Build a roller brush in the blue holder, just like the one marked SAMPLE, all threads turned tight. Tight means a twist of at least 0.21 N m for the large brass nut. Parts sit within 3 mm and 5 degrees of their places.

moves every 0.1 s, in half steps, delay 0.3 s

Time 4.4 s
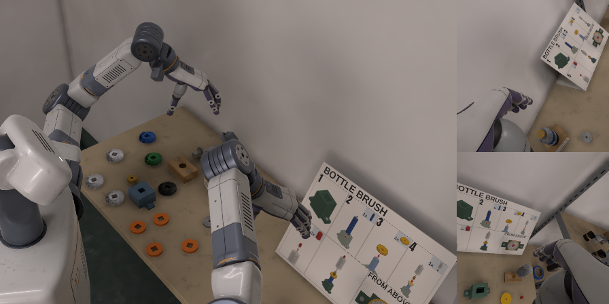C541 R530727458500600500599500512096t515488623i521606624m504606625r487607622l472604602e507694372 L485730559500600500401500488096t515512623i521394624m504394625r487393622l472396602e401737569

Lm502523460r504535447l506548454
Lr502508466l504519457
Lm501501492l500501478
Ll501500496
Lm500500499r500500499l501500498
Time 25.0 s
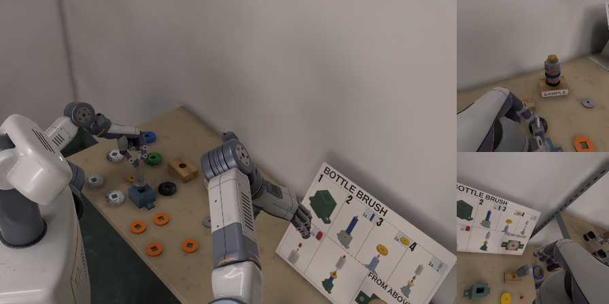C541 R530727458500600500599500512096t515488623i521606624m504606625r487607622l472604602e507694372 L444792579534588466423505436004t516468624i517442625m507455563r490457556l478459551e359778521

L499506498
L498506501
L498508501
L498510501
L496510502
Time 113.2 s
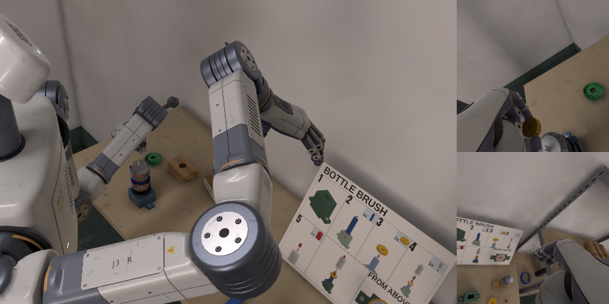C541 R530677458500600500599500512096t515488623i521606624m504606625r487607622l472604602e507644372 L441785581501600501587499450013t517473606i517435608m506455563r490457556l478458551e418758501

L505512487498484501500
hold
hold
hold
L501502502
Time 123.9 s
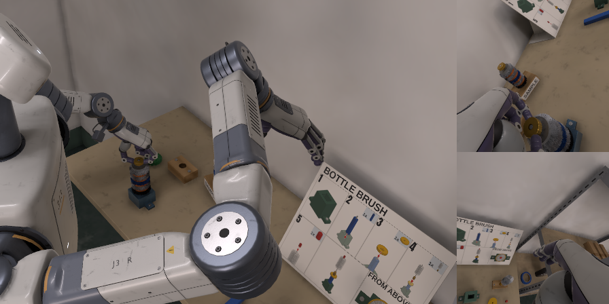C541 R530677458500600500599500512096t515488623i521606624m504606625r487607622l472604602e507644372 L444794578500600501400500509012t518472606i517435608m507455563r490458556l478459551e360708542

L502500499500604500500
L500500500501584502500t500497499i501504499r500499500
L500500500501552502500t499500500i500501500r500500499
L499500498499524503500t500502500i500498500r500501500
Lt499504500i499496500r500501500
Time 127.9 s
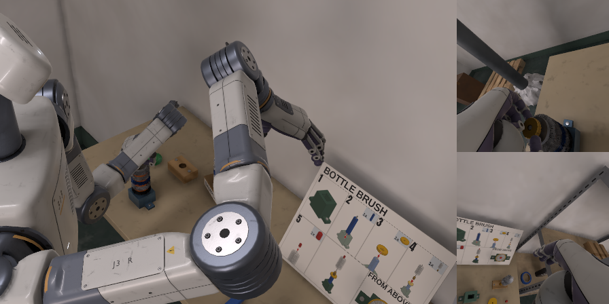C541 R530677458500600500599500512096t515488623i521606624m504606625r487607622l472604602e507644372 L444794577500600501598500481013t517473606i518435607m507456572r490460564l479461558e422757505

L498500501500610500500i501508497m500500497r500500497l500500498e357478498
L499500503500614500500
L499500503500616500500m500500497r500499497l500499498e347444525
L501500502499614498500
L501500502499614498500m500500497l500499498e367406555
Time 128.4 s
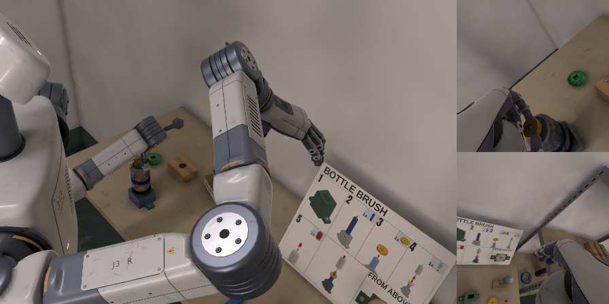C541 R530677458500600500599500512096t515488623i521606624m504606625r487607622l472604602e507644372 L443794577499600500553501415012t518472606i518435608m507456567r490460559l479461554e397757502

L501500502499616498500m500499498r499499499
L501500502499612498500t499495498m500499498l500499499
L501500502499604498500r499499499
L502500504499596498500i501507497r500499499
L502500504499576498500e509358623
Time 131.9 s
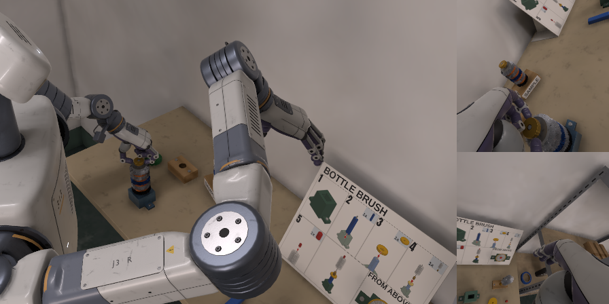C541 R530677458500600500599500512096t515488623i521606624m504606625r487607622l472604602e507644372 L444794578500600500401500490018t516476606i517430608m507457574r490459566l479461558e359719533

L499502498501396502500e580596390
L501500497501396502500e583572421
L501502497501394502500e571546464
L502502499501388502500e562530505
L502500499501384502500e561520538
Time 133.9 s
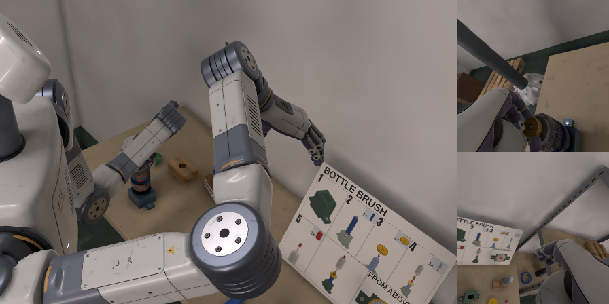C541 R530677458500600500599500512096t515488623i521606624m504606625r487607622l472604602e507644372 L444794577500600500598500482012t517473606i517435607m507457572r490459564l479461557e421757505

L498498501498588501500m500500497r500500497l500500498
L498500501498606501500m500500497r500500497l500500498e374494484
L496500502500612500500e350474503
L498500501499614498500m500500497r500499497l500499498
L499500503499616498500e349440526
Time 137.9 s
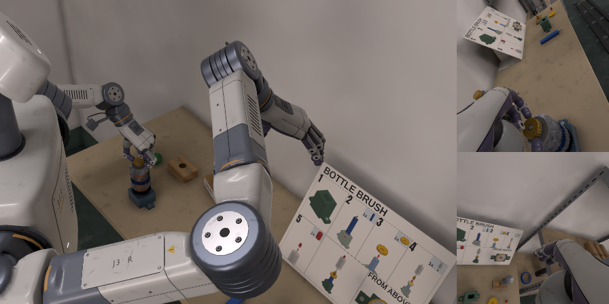C541 R530677458500600500599500512096t515488623i521606624m504606625r487607622l472604602e507644372 L444794578499600500405499530019t518477607i517429607m507456574r490461564l478461559e364714542

L500500500502402499500r500500501e506598377
L499500498502400499500r500500501
L499500498502396499500
L499502498501396502500e583596393
L501502497501392502500e585574425
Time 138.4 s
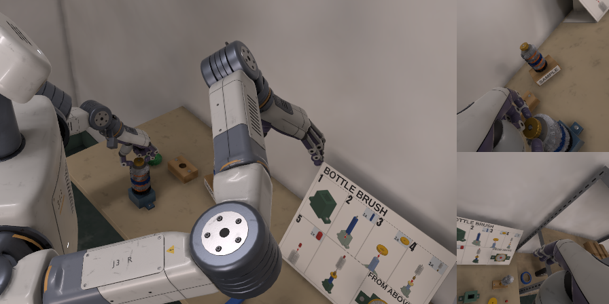C541 R530677458500600500599500512096t515488623i521606624m504606625r487607622l472604602e507644372 L443794578500600499417500445019t517477607i517429607m507456574r490460566l478461559e361735514

L504500498501390502500e570546471
L502500499501388502500e560528512
L500500500502384504500e567522536
L500500500502384504500e581522545
L503498501501386502500e610528530
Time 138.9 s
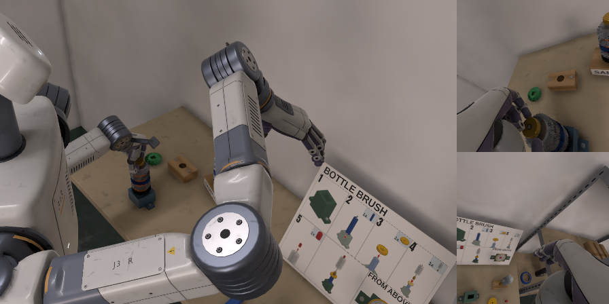C541 R530677458500600500599500512096t515488623i521606624m504606625r487607622l472604602e507644372 L444794577501600499498499400019t517477607i517429607m507456574r490460566l478461559e379751499

L504500500499386503500
L504500498499390503500
L505498496499398503500t500496499i500503500
L503500497499426503500t500495499i501505500e599500506
L501500497499458503500
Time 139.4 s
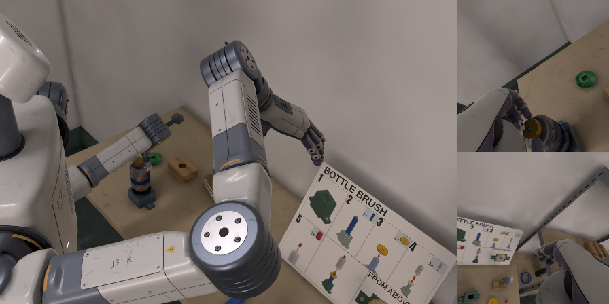C541 R530677458500600500599500512096t515488623i521606624m504606625r487607622l472604602e507644372 L444794578501600501585500447019t517477607i517429607m507456574r490460566l478461559e407757504

L499500498498482501500t500497500i500499500e534498498
Lt500502500i500501500
Lt500500499i500504499m500500499r500500499l500500499
Lt500496498i501507497m500500497r500500497l501500497
Lt500494498i501508497
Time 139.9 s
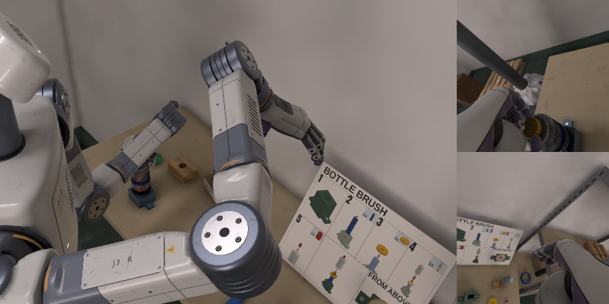C541 R530677458500600500599500512096t515488623i521606624m504606625r487607622l472604602e507644372 L444794577500600500598500481014t517473606i517432608m507456574r490460566l478461559e422757504

L503500501500502500500m500500497r500500497
L501500502500530500500t500493498i501508497m500500497r500500497l501500498
L500500500500564500500m500500497l500500498
L497500499500592500500m500500497r500500497l500500498
L498500501500606500500m500500497r500500497l500500498e369492491
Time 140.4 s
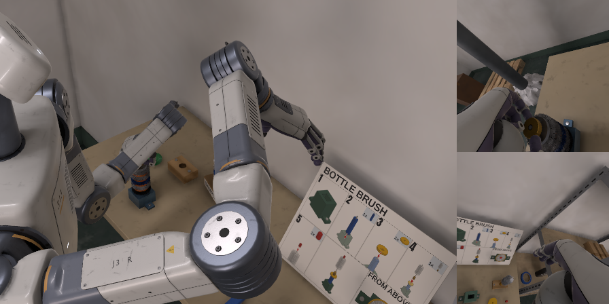C541 R530677458500600500599500512096t515488623i521606624m504606625r487607622l472604602e507644372 L444794577500600500597500474013t517473606i517434607m507456570r490460562l479461556e420758504

L496500502500614500500e345472510
L497500503500614500500i501509497m500500497r500499498l500499498
L499500503499614498500e355436528
L501500502499614498500
L502500504499614498500m500499498r499499499l500499499
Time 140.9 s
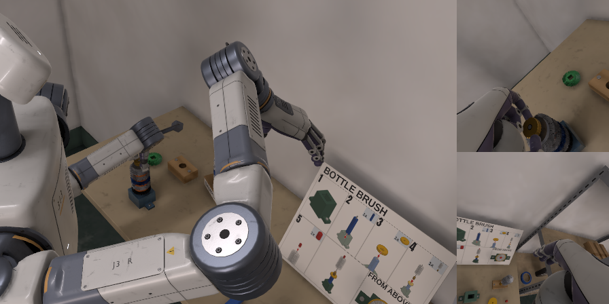C541 R530677458500600500599500512096t515488623i521606624m504606625r487607622l472604602e507644372 L443794578499600500536500407012t517472606i517434608m507456566r491460558l479460553e386753504

L502500504499614498500e391376588
L502500504499608498500
L502500504499602498500r500499499l500499499
L501500502499588498500
L501500502499566498500e518378604
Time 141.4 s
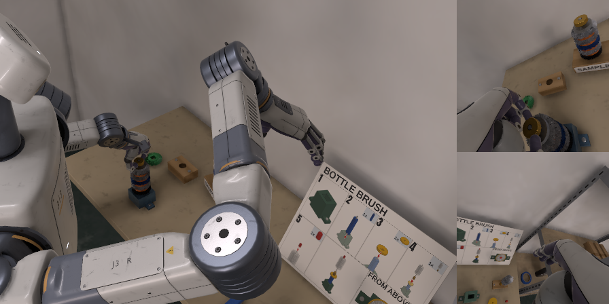C541 R530677458500600500599500512096t515488623i521606624m504606625r487607622l472604602e507644372 L443794578499600500446499416012t517472606i517434608m507455563r490459557l478459552e360733517

L501500502497550499500e523432562
L501500502499544498500e518472531
L501500502500544500500e514496516
L502500504500550500500e509528496
L503500503500558500500e510562478
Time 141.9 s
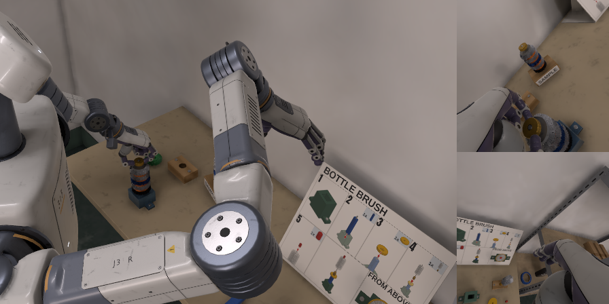C541 R530677458500600500599500512096t515488623i521606624m504606625r487607622l472604602e507644372 L444794578499600500405499470012t517472606i517434608m507455563r490458556l478458551e358700545

L503500501499566498500e519578474
L502500499499574498500
L504502498500590500500
L504502500500604500500
L504502500498606501500i501508497r500499499
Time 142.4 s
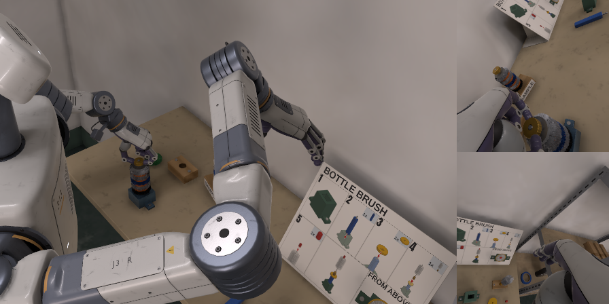C541 R530677458500600500599500512096t515488623i521606624m504606625r487607622l472604602e507644372 L444794578500600500401499517012t518472606i517435608m507455563r490458556l478458551e361710542

L504500498498596501500t500496499i501505498r500499500
L502500499500566500500t500499500i500502500
L500500500501534502500t500501500i500499500r500501500
L500500500501514502500t499504501i500497500r500501500
Lt498504500i499496500
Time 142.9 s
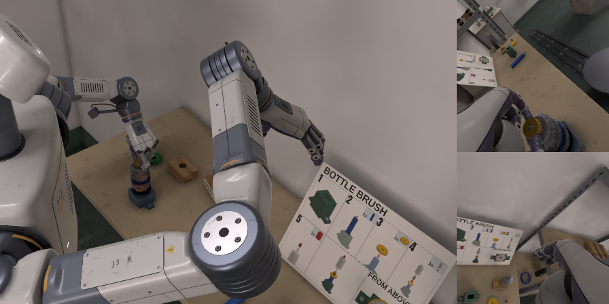C541 R530677458500600500599500512096t515488623i521606624m504606625r487607622l472604602e507644372 L444794578500600500448500586013t518472606i517434608m507455563r490457556l478458551e378712553

hold
Lm500501503r500501502l500501501
L500500500500492500500i500499499m500501507r500501504l501503503
L500500500500460500500m500501509l500501504
L498502501500426500500r500501506l500501503e442508464
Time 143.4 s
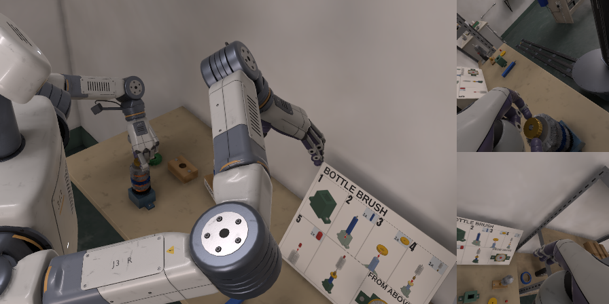C541 R530677458500600500599500512096t515488623i521606624m504606625r487607622l472604602e507644372 L444794578500600500457500590019t517477607i517430608m507456563r490459556l478458551e382712555

L496502500500402500500m500500505l500499504
L496500500502392499500r500500504l501501504
L496498502502394499500r500500502l501501504e426516428
L498498501502398499500r500500502e441536417
L500500500502400499500e459566398
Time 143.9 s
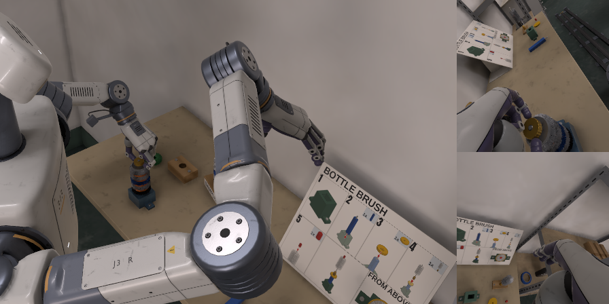C541 R530677458500600500599500512096t515488623i521606624m504606625r487607622l472604602e507644372 L444795578499600500411499545019t517477607i517429607m507457573r490460564l478460557e367714545

L502498499502404499500e484592380
L500498500502406499500e510596380
L500500500502402499500
L500500500503398501500
L501500497503396501500e584594394
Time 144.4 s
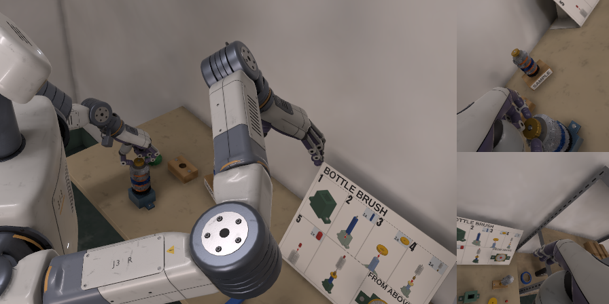C541 R530677458500600500599500512096t515488623i521606624m504606625r487607622l472604602e507644372 L444794578499600499409499459019t517477607i517429607m507457574r490460566l479461559e360731519

L501502497501394502500e580568429
L501502497501390502500e567542474
L502500499501388502500e559526515
L500500500501386502500e567522538
L501498502502384504500e583524544
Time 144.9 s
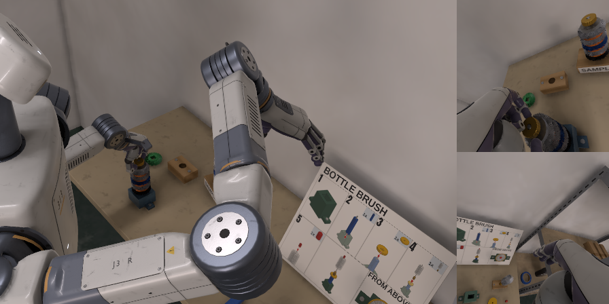C541 R530677458500600500599500512096t515488623i521606624m504606625r487607622l472604602e507644372 L443794577500600499480499402019t517477607i517429607m507457574r490460566l479461559e376750498

L503498501502384504500e612528529
L504498500501386502500
L504498498499388503500
L503500497499398503500t501495500i501504500
L503500497499428503500i501505500e596500505
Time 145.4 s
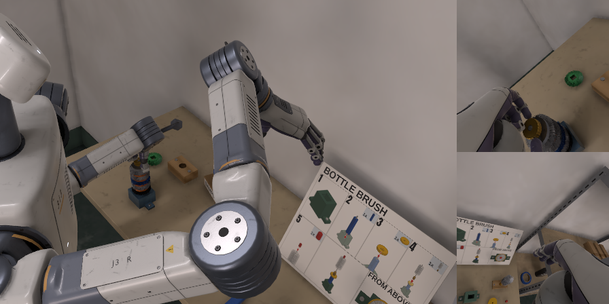C541 R530677458500600500599500512096t515488623i521606624m504606625r487607622l472604602e507644372 L443794578501600500566500425019t517477607i517429607m507457574r490460566l479461559e393755504

L501500497499460503500
Lt500498500i499500500
Lt500502499i500501499
L502500499500498500500t500499498i500504498m500500498r500499499l500500499
Lt500495497i501508497m500500497r500500497l500500497
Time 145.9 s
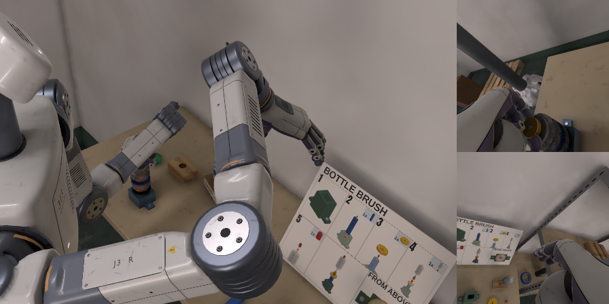C541 R530677458500600500599500512096t515488623i521606624m504606625r487607622l472604602e507644372 L444794577500600500598500481013t517473607i517433608m507457574r490460566l479461559e421757505

L500500500500500500500t500494498m500500497l501500497
L500500500t500493498i501508497m500500497r500500497
L500500500500504500500m500500497r500500497l501499498
L500500500500534500500t501493498m500500497l500500498
L500500500500568500500m500500497r500500497l500500498
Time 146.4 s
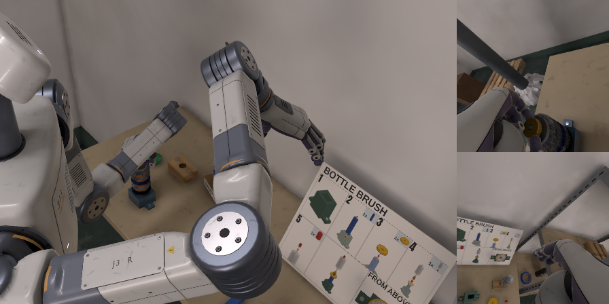C541 R530677458500600500599500512096t515488623i521606624m504606625r487607622l472604602e507644372 L444794577500600500598500482013t517473606i517434607m507456571r490460563l479461557e421757505

L498500501500594500500m500500497r500500497l500500498
L499500503500608500500e372490489
L499500503500614500500m500500497r499499498l500499498e352470507
L499500503500616500500
L499500503499614498500e357436529
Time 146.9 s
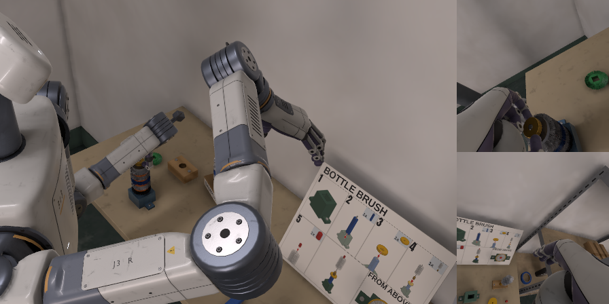C541 R530677458500600500599500512096t515488623i521606624m504606625r487607622l472604602e507644372 L443794577499600500569501428012t518472606i517434607m507456566r491460559l479460553e401757502

L501500502499614498500t499494498i501509497m500499499r500499499l500499499
L501500502499614498500e377396568
L502500504499612498500
L502500504499610498500t500493498r500499499l500499499
L502500504499604498500
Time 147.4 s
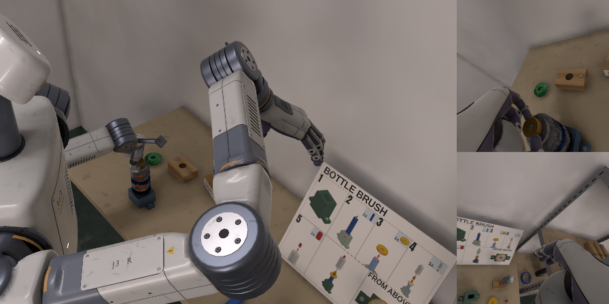C541 R530677458500600500599500512096t515488623i521606624m504606625r487607622l472604602e507644372 L443794578499600500482500402012t518472606i517434607m507456563r490459557l478459552e371745508

L502500504497586499500
L502500504497564499500e522382602
L501500502499548498500e521442552
L501500502500542500500e516478526
L501500502500542500500e513498514
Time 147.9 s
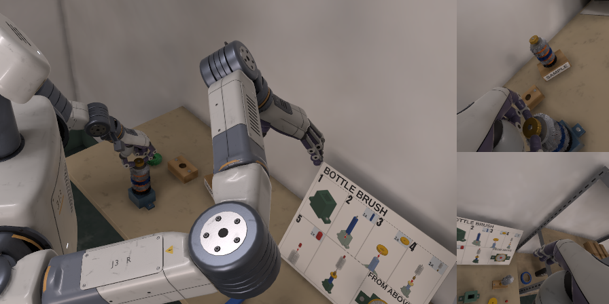C541 R530677458500600500599500512096t515488623i521606624m504606625r487607622l472604602e507644372 L444794578499600500410499456012t517472606i517435608m507455563r490458556l478458551e357703542

L501500502500548500500e509526496
L503500501500558500500e507560477
L503500501499568498500e516578473
L502500499499574498500
L504502498500590500500
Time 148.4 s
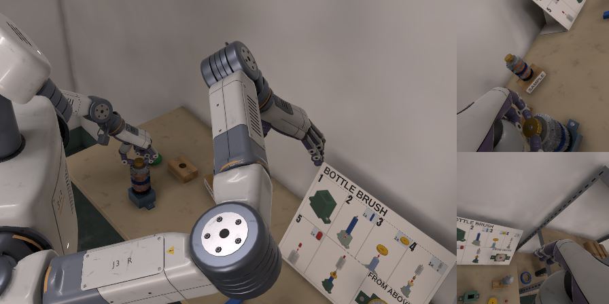C541 R530677458500600500599500512096t515488623i521606624m504606625r487607622l472604602e507644372 L444794578499600500400499492012t517472606i517435608m507455563r490458556l478458551e360702545

L504502498500604500500
L504500500498608501500
L502500499498596501500t500496498i501505498r500499500
L502500499500564500500t500499500i500502500r500499500
L500500500501534502500t500501500i500499500r500501500
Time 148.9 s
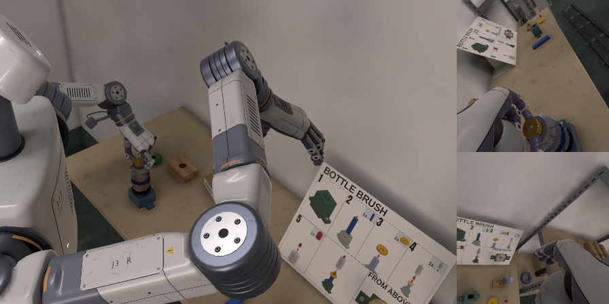C541 R530677458500600500599500512096t515488623i521606624m504606625r487607622l472604602e507644372 L444794578500600500424500565012t517472606i517435608m507455563r490458556l478458551e370713548

L500500500501514502500t499504500i500497500r500501500
Lt499505501i500496500
Li500497500
Lt499501500m500501502r500500502l500501501
L500500500500490500500m500501506r500500504l500502504
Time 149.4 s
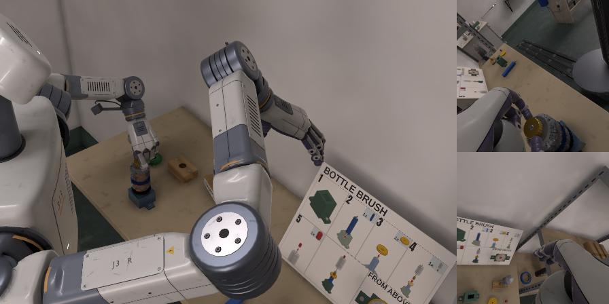C541 R530677458500600500599500512096t515488623i521606624m504606625r487607622l472604602e507644372 L445794578500600500457500590016t518475607i517432608m507455563r490458556l478458551e382712555

L498500501500450500500r500501503l501503504
L496502500500410500500m500500506r500501506l501501505e429508453
L494500501501390502500m500500506
L495498502502386499500r500500504l500500503
L496498502502392499500e428522423
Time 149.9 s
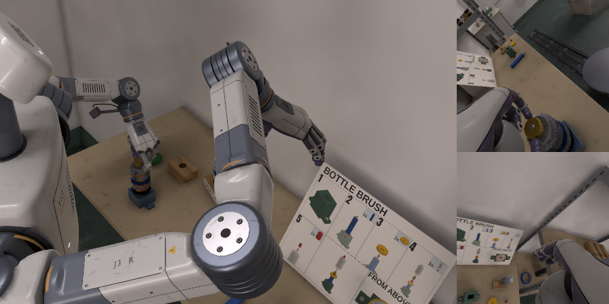C541 R531677458500600500599500512096t515488623i521606624m504606625r487607622l472604602e507644372 L445795578500600500437500578019t517477607i517430608m507457569r490459560l478461554e379713553

L498500501502396499500r500500502l500500502e445550406
L500500500502402499500e469582387
L500500500502406499500e494596380
L499500498502406499500l501501501e519596382
L499500498502400499500
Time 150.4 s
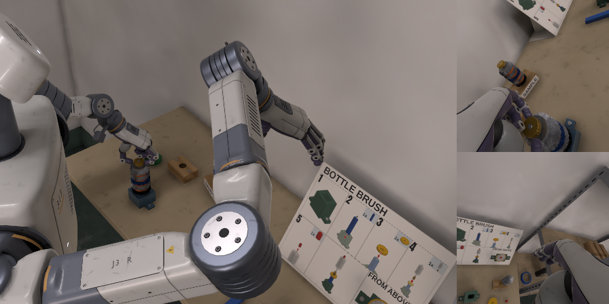C541 R530677458500600500599500512096t515488623i521606624m504606625r487607622l472604602e507644372 L443795578499600499400499491019t517477607i517430608m507457574r490459565l478461559e360718535

L499500498503396501500
L499500498501390502500e588586403
L501500497501388502500e576556450
L501500497501384502500e564534496
L501500497501384502500e558522531
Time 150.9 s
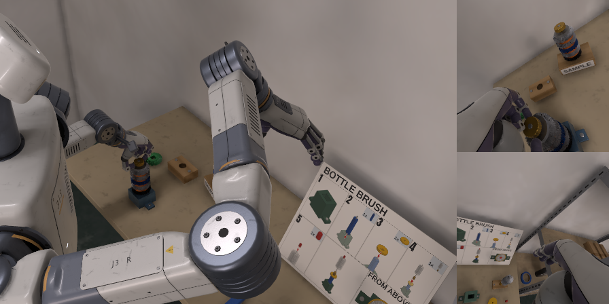C541 R530677458500600500599500512096t515488623i521606624m504606625r487607622l472604602e507644372 L443795578500600499452499412019t517477607i517430608m507457574r490460566l479461560e372747500

L502500499503384503500e569518550
L502498499503394503500e586524536
L502496499502436504500
L503498497499476503500
hold
